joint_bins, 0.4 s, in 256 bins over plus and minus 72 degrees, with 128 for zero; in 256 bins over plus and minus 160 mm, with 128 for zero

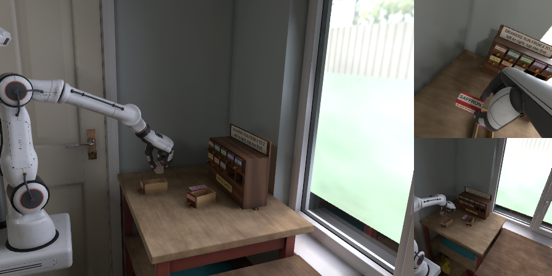R joints -15 -8 120 -10 33 18, 572 169 104, 2 25 -97, 99 -10 0, 16, tips 21 40 176, 21 92 178, 9 63 95, -14 58 84, -30 58 76. Torso joints 375. Base. Camera 192 -1229 600, 39 89 -25, 92 -39 3

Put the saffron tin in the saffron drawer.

129 129 118 92 148 164 2 128 128 128 128 128 128 128 129 124 128 129 126 127 129 126 128 128 128 128
